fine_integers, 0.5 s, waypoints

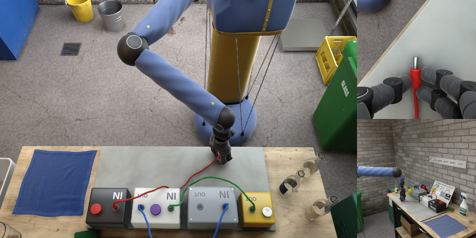R 754 -206 38, -1 5 -100, 82 58 2, 8, tips 0 -18 177, 15 15 178, -15 11 178. Base. Camera 1317 -385 1283, -53 -1 -85, 2 100 -2
75359,-20579,3802,-14280,-27639,-640,835,0,-1815,17664,1517,1455,17787,-1517,1084,17783,0,0,0

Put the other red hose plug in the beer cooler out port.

75401,-20537,5109,-14252,-27676,-706,0,0,-64,16943,1517,64,17291,-1517,-108,17305,4,-3,-2
